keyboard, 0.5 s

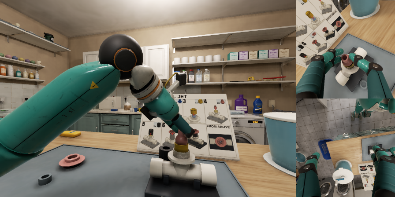R 355 -238 7, 0 100 1, -94 0 34, 126, tips 0 -75 146, 12 74 147, -12 74 147. L 90 88 332, 57 65 50, 40 31 -86, 15, tips 0 17 145, 12 -13 146, -12 -17 147. Base. Head 20 1. Camera 255, 0 2 100, 100 0 0

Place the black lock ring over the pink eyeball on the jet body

L> a4 r10 s3 z51 thumb 0 23 1 index 0 -25 1 middle 0 -22 0
